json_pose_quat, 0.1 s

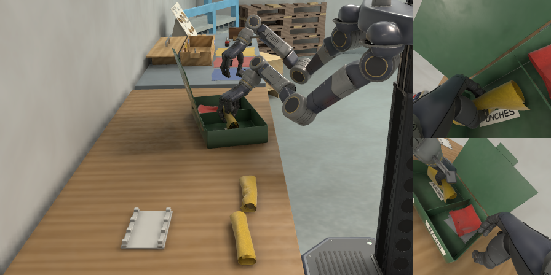R 532 -376 1003, 5 4 -100, 79 61 7, 39, tips 15 20 124, 23 74 125, 6 74 125, -10 40 66, -21 39 59. L 554 -80 904, 11 17 -98, -89 -42 -17, 11, tips 11 -31 123, 24 -56 126, 10 -59 126, -10 -43 56, -22 -41 51. Base. Camera 521 1647 1542, 6 -92 -38, -100 -5 -4
{"right": {"position": [0.532, -0.376, 1.003], "rotation": [0.015, 0.440, 0.897, 0.029], "gripper": 0.039, "thumb": [0.015, 0.020, 0.124], "index": [0.023, 0.074, 0.125], "middle": [0.006, 0.074, 0.125], "ring": [-0.010, 0.040, 0.066], "little": [-0.021, 0.039, 0.059]}, "left": {"position": [0.554, -0.080, 0.904], "rotation": [0.100, -0.843, 0.529, -0.001], "gripper": 0.011, "thumb": [0.011, -0.031, 0.123], "index": [0.024, -0.056, 0.126], "middle": [0.010, -0.059, 0.126], "ring": [-0.010, -0.043, 0.056], "little": [-0.022, -0.041, 0.051]}, "base": [0.000, 0.000, 0.000]}

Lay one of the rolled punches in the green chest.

{"right": {"position": [0.531, -0.376, 1.003]}, "left": {"position": [0.554, -0.080, 0.895], "rotation": [0.101, -0.843, 0.529, 0.000], "gripper": 0.000, "thumb": [0.019, -0.065, 0.109], "index": [0.020, -0.039, 0.118], "middle": [0.005, -0.042, 0.117], "little": [-0.021, -0.041, 0.051]}}
